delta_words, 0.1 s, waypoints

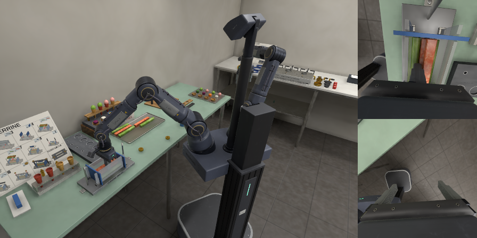R 502 573 1570, 0 100 0, 90 0 44, 110. L -355 830 891, 0 100 0, -82 0 57, 0. Base. Camera 888, 2 50 86, 100 -3 0

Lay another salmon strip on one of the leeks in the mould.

R left 1 L left 10 down 5 away 7 tipaway 0 open 1 B500501500
